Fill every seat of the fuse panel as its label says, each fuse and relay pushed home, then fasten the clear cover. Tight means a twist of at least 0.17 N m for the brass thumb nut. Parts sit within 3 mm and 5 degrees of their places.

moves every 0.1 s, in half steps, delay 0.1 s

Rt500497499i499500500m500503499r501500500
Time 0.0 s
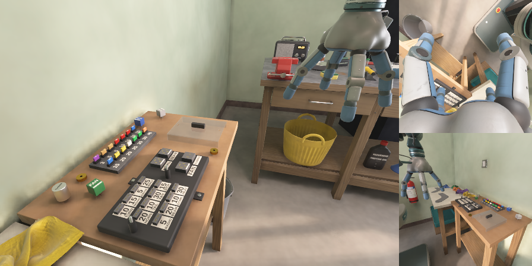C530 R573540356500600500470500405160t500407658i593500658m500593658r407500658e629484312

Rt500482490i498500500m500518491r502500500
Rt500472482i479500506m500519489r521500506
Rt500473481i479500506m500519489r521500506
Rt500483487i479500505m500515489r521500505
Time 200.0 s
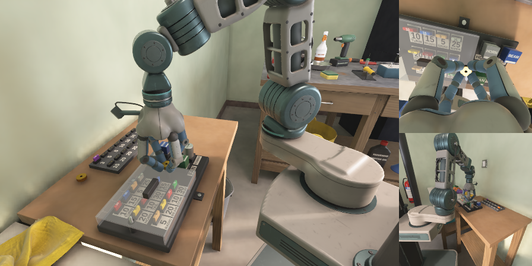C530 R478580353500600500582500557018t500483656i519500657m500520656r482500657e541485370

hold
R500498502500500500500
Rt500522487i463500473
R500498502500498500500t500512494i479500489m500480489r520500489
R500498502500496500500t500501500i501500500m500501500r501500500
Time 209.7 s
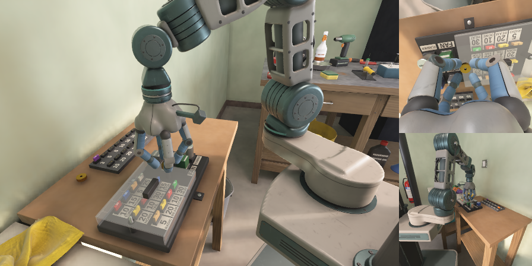C530 R478577353500600500409500459030t500475658i525500658m500525658r475500657e542485371

R500500500500386500500
R502500500500384500500
R502500500500384500500
R500500500500386500500
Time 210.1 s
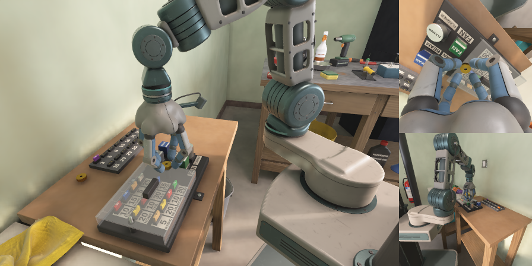C530 R478577353500600500469500405030t500475658i525500658m500525658r475500657e542485371

R500500500500386500500
R500500500500386500500
R500498500500386500500e505508505
R500500500500386500500
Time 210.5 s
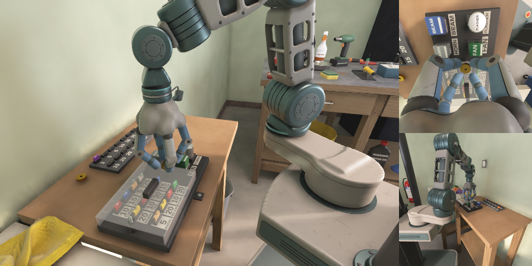C530 R478577353500600500549500413030t500475658i525500658m500525658r475500657e542486371

R500502502500386500500
R498504500500388500500
R500508500498404500500
R502510500498428500500
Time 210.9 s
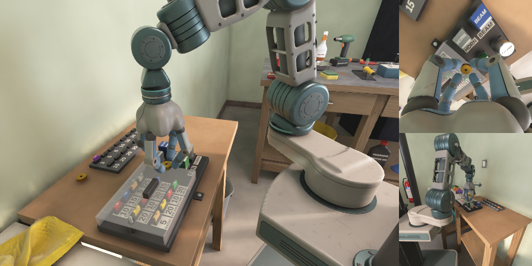C530 R478578353500600500597500475030t500475658i525500658m500525658r475500657e542487371

R500508500500460500500
hold
R500500500500498502500
hold
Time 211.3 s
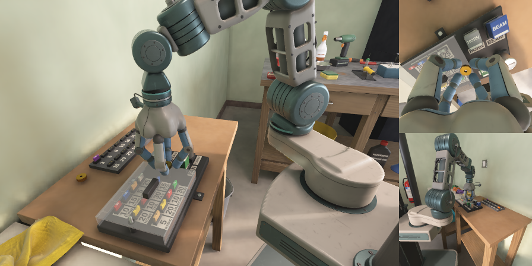C530 R478579353500600500600500500030t500475658i525500658m500525658r475500657e542487371

R500500500500500500500
Rt500505500i494500500m500494500r505500500
R500502500500502500500
R502500500500512500500t500505500i494500500m500494500
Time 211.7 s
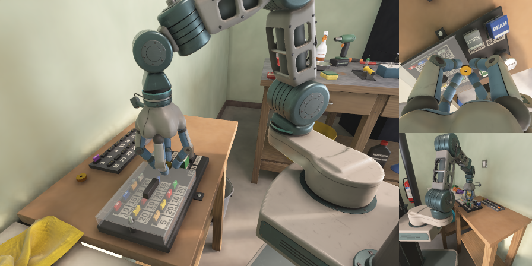C530 R478579353500600500600500500026t500478658i523500658m500522658r477500657e542487371

R502500500500528500500t500505500i494500499m500499499r505500500
R500500500500558500500t500506497i491500495m500490495r508500496
R500500500500592500500t500515492i477500487m500476487r522500488
R500500500500614500500t500520487i468500479m500467479r530500480
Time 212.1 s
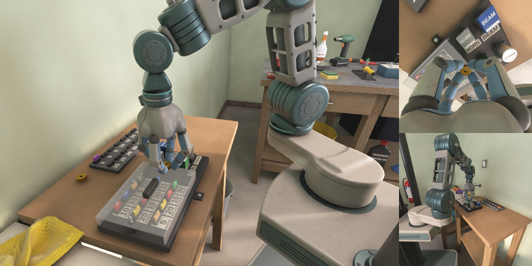C530 R478580353500600500595500470020t500481658i520500658m500520658r480500657e542487371

R500500500500622500500t500522486i466500477m500465477r532500478
R500498500500622500500t500524485i463500474m500463474r535500476
R500498500500622500500t500525484i462500472m500461472r536500474
R500498500500624500500
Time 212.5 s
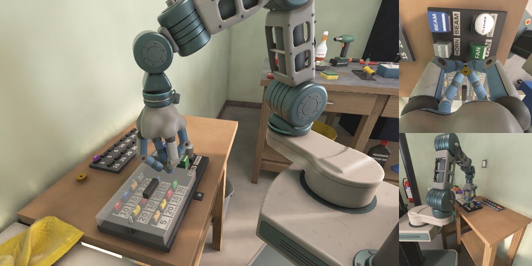C530 R478580353500600500539500408018t500482656i519500657m500519657r482500656e542486371

R500498500500624500500t500524485
R500498500500622500500
R500498500502622500500
R500498500502622500500
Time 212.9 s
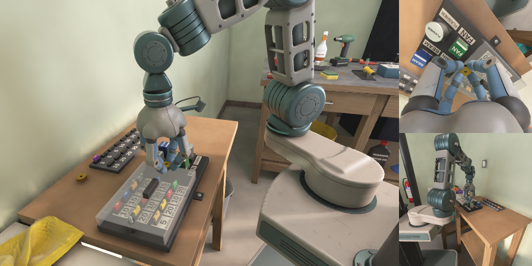C530 R478580353500600500453500412018t500482656i519500657m500519657r482500656e542486371

R500498500500622500500
R500498500500624500500e500504504
R500498500500624500500
R500498500500622500500
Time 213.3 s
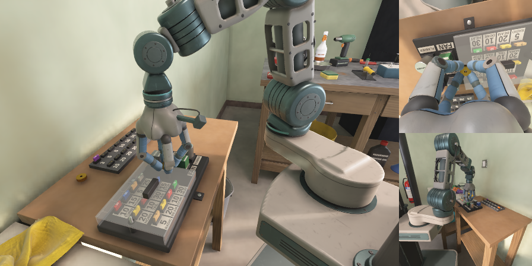C530 R478580353500600500402500481018t500482656i519500657m500519657r482500656e542486371

R500498500500622500500
R500498500500624500500
R500498500500624500500
R500498500500622500500
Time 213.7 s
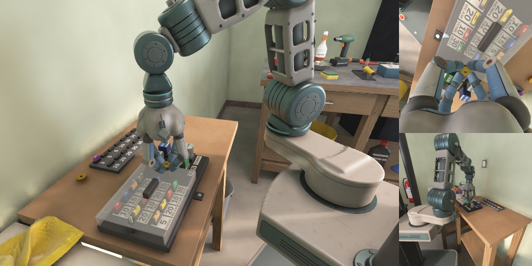C530 R478580353500600500423500564018t500482656i518500657m500519657r482500656e542486371

R500498500500622500500
R500498500500622500500
R500498500500624500500
R500498500500624500500
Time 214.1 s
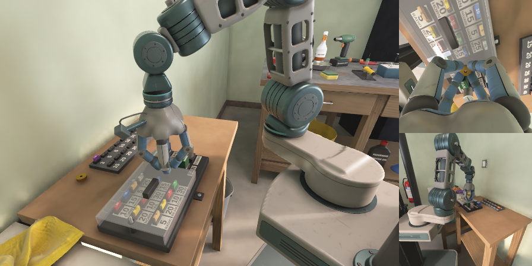C530 R478580353500600500500500600018t500482656i518500657m500519657r482500656e541485370

R500498500500622500500
R500498502500610500500
R500498500500592500500
R500498500500562500500
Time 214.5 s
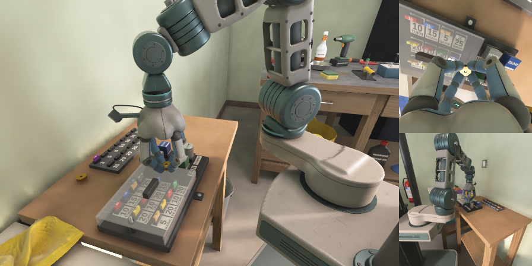C530 R478580353500600500574500567018t500482656i518500657m500519657r482500656e541485370

R500498500500530502500
hold
R500498500500500500500
hold
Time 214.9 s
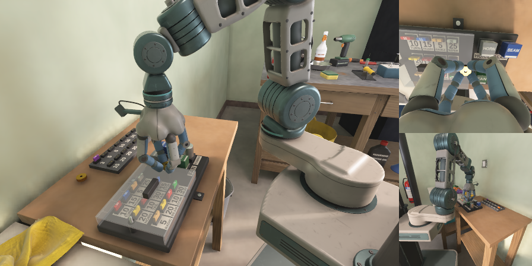C530 R478580353500600500586500551018t500482656i518500657m500519657r482500656e541484369

hold
R500498500500496500500t500518490i470500481m500470481r528500482
R500498500500492500500t500506497i489500495m500489495r510500495
R500490500500484500500t500499500i501500500m500501500r499500500
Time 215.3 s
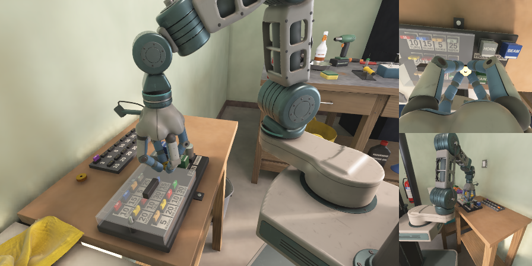C530 R478580353501600500585499552018t500482656i519500657m500519657r482500657e541485369

R500482500498468502500t500497500i503500500m500503500r497500500
R500482500498436502500t500497500i503500500m500503500r497500500
R502488502500406500500m500502499
R500498500502390498500t500498500i503500500m500503500r498500500
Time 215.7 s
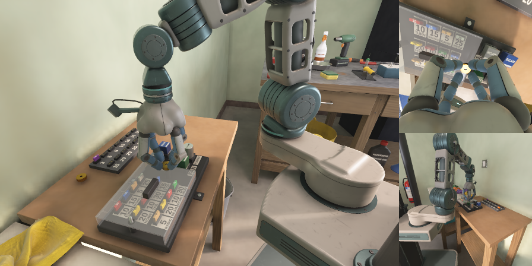C530 R478577353499600500563500578025t500478657i522500657m500522658r478500657e543484370

R500500500500386500500t500498500r498500500
R500500500500386500500t500498501i502500500
R500500502500386500500r498500501
R500500500500386500500
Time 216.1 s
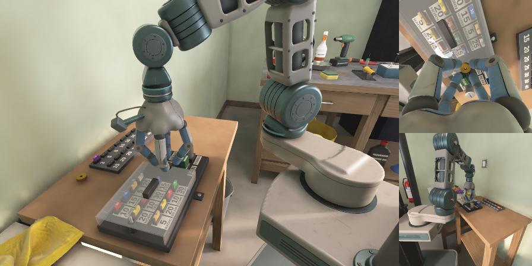C530 R478577353500600500486500599030t500476657i524500657m500525658r476500657e543484370

R502500500500386500500t500499500
R502500500500386500500e501508506
R500500500500384498500
R500500502500386498500
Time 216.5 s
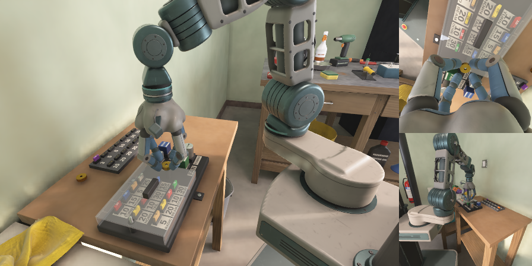C530 R478577353500600500418500557031t500475657i525500658m500525658r475500658e543485371

R498500500500386500500
R500500500500386500500
R500500500500386500500
R500500500500386500500
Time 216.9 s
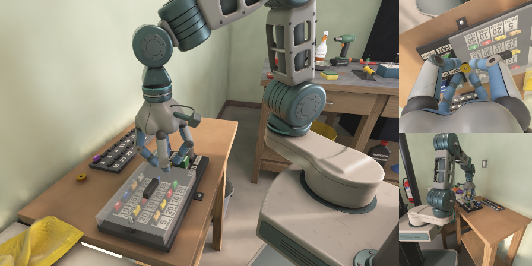C530 R478577353500600500402500478031t500475657i525500658m500525658r475500658e543486371

R500500500500386500500
R500498500500386500500
R500500500500386500500
R500500500500386500500
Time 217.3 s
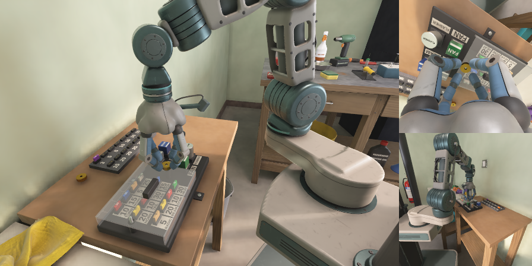C530 R478577353500600500450500413031t500475657i525500658m500525658r475500658e543486371

R500500500500386500500
R500500498500386500500
R500500498500386500500
R500500500500386500500
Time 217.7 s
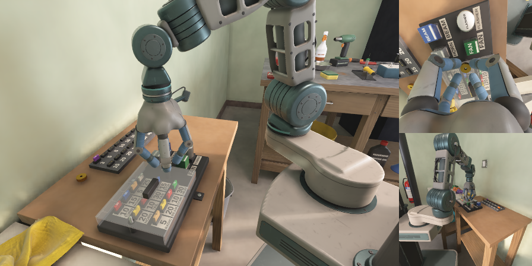C530 R478577353500600500529500404031t500475657i525500658m500525658r475500658e543486371

R500500500500386500500
R500502500500384500500
R502506500500388500500
R502512502500406500500
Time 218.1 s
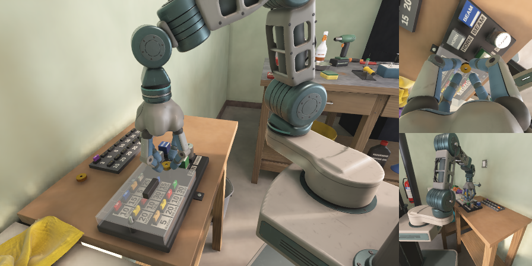C530 R478577353500600500590500457031t500475657i525500658m500525658r475500658e542486371

R500516502500428500500
R500510500500458500500
hold
R500500500
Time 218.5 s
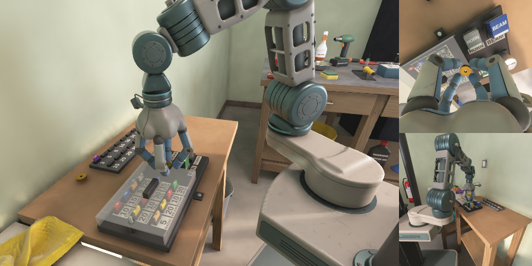C530 R478580353501600500600499500031t500475657i525500658m500525658r475500658e542486371

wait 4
R500502500
hold
hold
Rt500505500i495500500m500495500r505500500
R500500502500504500500
R500500502500520500500t500505500i495500500m500495500r505500500
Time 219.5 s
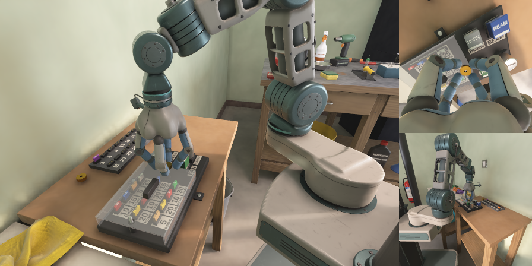C530 R478580353500600500600500500027t500477658i523500658m500523658r477500658e541486371

R500500500500540500500t500505500i495500500m500494500r505500500
R500502500500572500500t500505498i493500497m500492497r508500497
R500502500500598500500t500514492i477500487m500477487r523500487
R500502500500610500500t500523485i465500475m500465475r535500475e502502502
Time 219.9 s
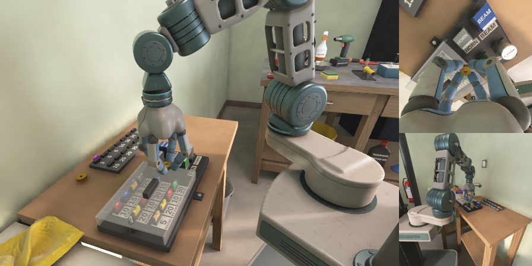C530 R478580353500600500593500462021t500480658i520500658m500520658r480500658e542486371

R500502500502612500500t500525483i462500472m500462471r539500471
R500500500502612500500t500524485m500463473r537500473
R498500500500614500500
R500500500500614500500i463500473
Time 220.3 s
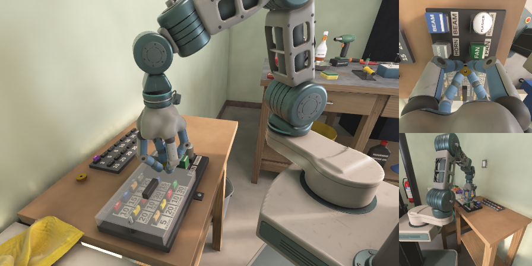C530 R478580353500600500537500407018t500481656i518500657m500518657r482500657e542486371

R500500500502614500500
R500500500502612500500
R500500500500612500500
R500500500500614500500
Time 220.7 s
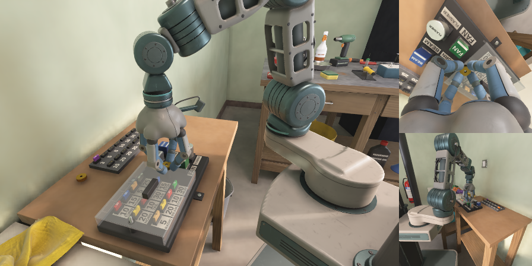C530 R478580353500600500458500409018t500481656i518500657m500518657r481500657e542486371

R500500500500614500500e500504502
R500500500500612500500
R500500500500612500500
R500500500500614498500
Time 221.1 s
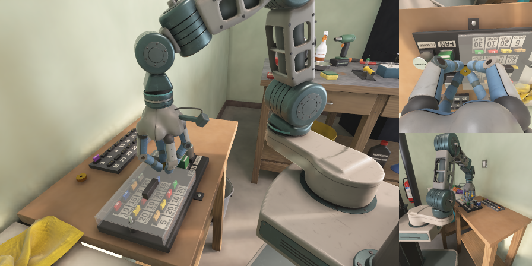C530 R478580353499600500405499468018t500481656i518500657m500518657r481500657e542486371

R500500500500614498500
R500500500500614500500
R500500500502614500500
R500500500500614498500
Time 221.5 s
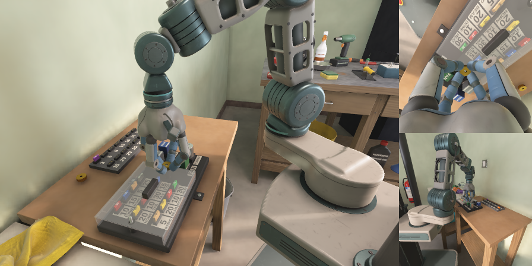C530 R478580353499600500412499548018t500481656i518500657m500518657r481500657e542486371

R500500500500610498500
R500500500500594500500
R500500500500574500500
R500500500500544500500
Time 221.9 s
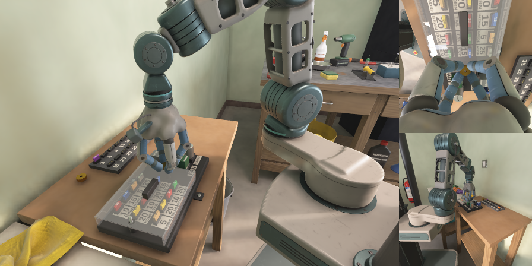C530 R478580353500600501465499594018t500481656i518500657m500518657r482500657e542485370

hold
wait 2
Rt500512494i480500489m500480489r521500489
R500498500t500501500i499500500m500501500r499500500
R500488500t500498500i502500500m500502500r498500500
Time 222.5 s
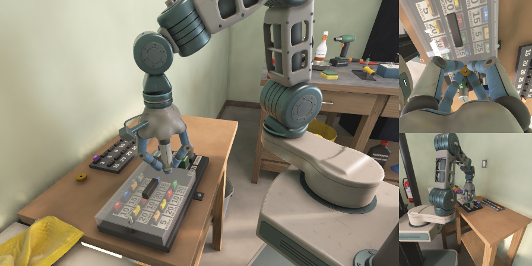C530 R478580353500600501476499597018t500481656i518500657m500518657r481500657e541485370

R496476500500500500500t500496500i504500500m500504500r496500500
R480456502500482500500t500493499i507500499m500506499r494500499
R462446505500458500500t500494501i507500500m500507500r494500500
R438454505500432500500m500505500
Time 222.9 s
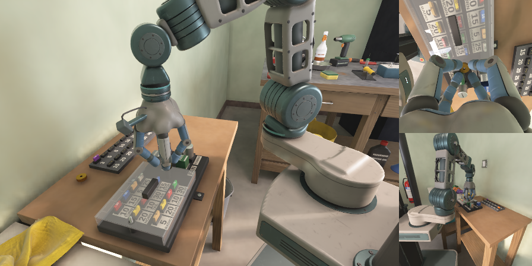C530 R476575353500600500472499596027t500477656i522500657m500523657r477500657e542485370

R422470507500414498500
R414486508500406498500e426528491
R414496508500406500500
R416500508500406502500
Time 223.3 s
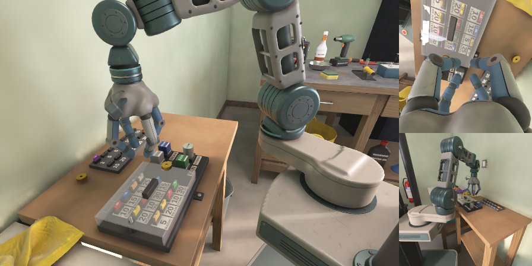C530 R462568354501600500424501565035t500473657i527500657m500527657r473500657e531488368

R414500506500406502500
R414502506500406502500
R416502508500406500500
R416508508500404500500
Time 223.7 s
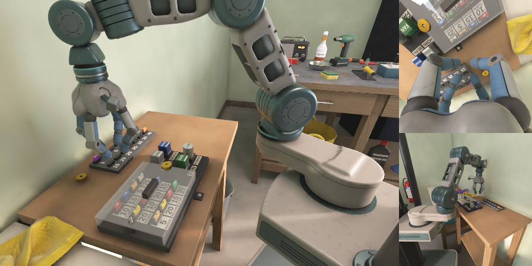C530 R444568356500600500400500503035t500473657i527500657m500527657r473500657e515495366

R416518506500406502500
R418538508500408502500
R424558507500414502500
R444574505500440502500
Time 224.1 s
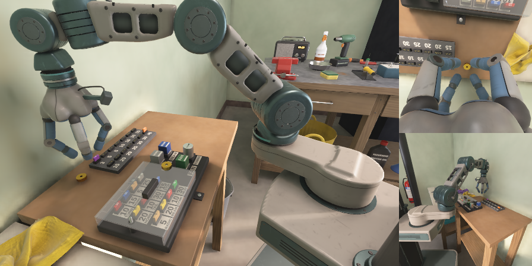C530 R427572358501600500420501440035t500473657i527500657m500527657r473500657e498506363

R470576502500466502500
R490554501
R498530500
R500512500
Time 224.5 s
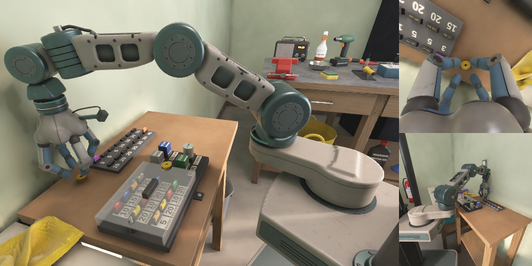C530 R419586358501600500442500418035t500473657i527500657m500527657r473500657e490515362

R502504500500500502500
hold
hold
hold
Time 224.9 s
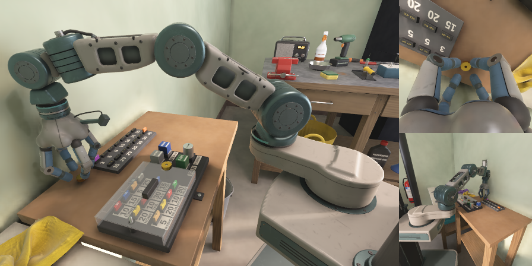C530 R419587358500600500442500418035t500473657i527500657m500527657r473500657e490515362

R500506500
R500514500
R500520500
R500520500
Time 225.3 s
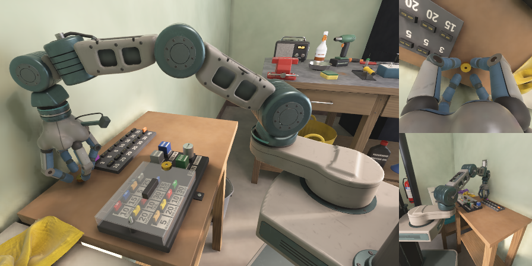C530 R419589358500600500442500419035t500473657i527500657m500527657r473500657e490516362

R500516500
R500510500
R500504500
hold
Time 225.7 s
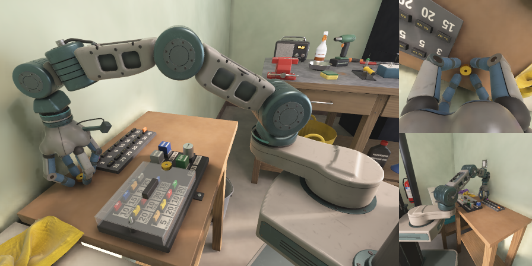C530 R419592358500600500442500418035t500473657i527500657m500527657r473500657e490517362

hold
Rt500505500i496500500m500496500r505500500
hold
Rt500505500i496500500m500496500
Rt500505500i495500500m500496500r505500500
Rt500505500m500496500r505500500
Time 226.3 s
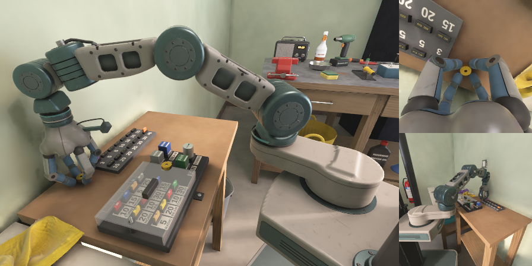C530 R419592358500600500442500419027t500478657i524500657m500524657r477500657e490517362

Rt500505500i495500500m500496500r505500500
Rt500501500i499500500m500499500r501500500
Rt500508496i488500494m500488494r512500494
R500502500t500516491i476500486m500476486r524500486
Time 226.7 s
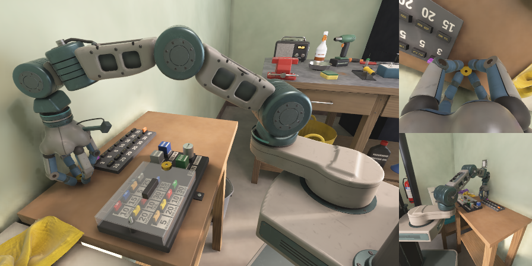C530 R419592358500600500442500419022t500481658i521500658m500522658r480500658e490517362

Rt500521487i468500480m500468480r531500479
R500494500i470500481r530500480
R500482500m500470481
R504458498500496500500t500519489r529500481
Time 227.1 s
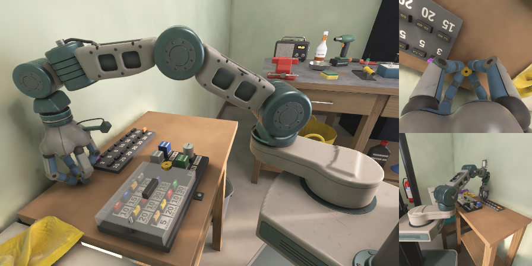C530 R418592358500600500442500419018t500483656i519500657m500520657r482500656e490517362

R511430491500488500500e512482499
R527416475500466500500
R551418454500434500500
R569438437500412498500
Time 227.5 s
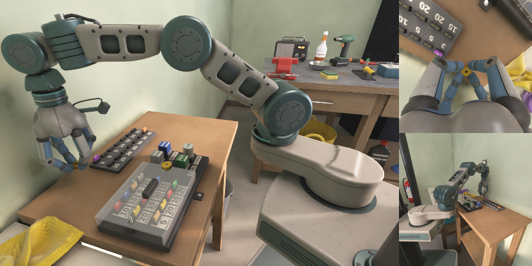C530 R422577355500600500457500410018t500483656i519500657m500520657r482500656e493512362

R574464431500404498500
R576486430500402498500
R576496430500400500500
R576498430500400500500
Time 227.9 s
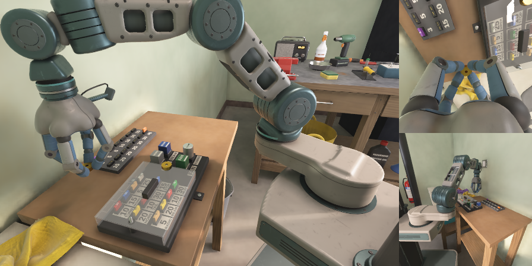C530 R438571340500600500525500403018t500483656i519500657m500520657r482500656e506503359

R576500430500402498500
R574502431500402498500
R576502430500402498500
R571506433500406500500
